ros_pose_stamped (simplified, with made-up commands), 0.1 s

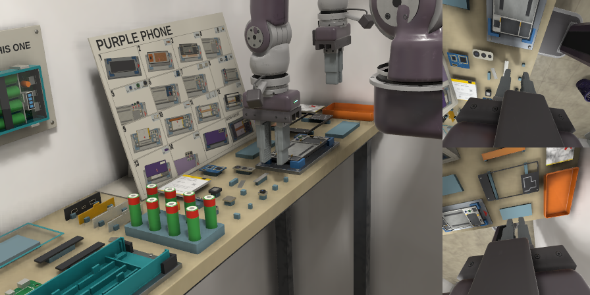R 370 -255 127, -1 0 -100, 0 -100 0, 12. L 340 102 54, 0 -1 -100, -100 -1 0, 25. Base. Camera -137 954 394, 54 -78 -31, -83 -55 -7
right_pose: {position: {x: 0.3704, y: -0.2554, z: 0.1266}, orientation: {x: -1.000, y: 0.002, z: 0.003, w: 0.002}}
right_gripper: {position: 0.0118}
left_pose: {position: {x: 0.3404, y: 0.1015, z: 0.0544}, orientation: {x: 0.711, y: -0.704, z: 0.005, w: 0.003}}
left_gripper: {position: 0.0248}
base: {forward: 0.0000, left: 0.0000, turn_left: 0.000}

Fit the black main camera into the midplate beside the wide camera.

right_pose: {position: {x: 0.3704, y: -0.2554, z: 0.1267}, orientation: {x: -1.000, y: 0.002, z: 0.003, w: 0.001}}
left_pose: {position: {x: 0.3316, y: 0.1424, z: 0.0477}, orientation: {x: 0.711, y: -0.704, z: 0.001, w: 0.001}}
base: {forward: 0.0001, left: 0.0002, turn_left: 0.000}
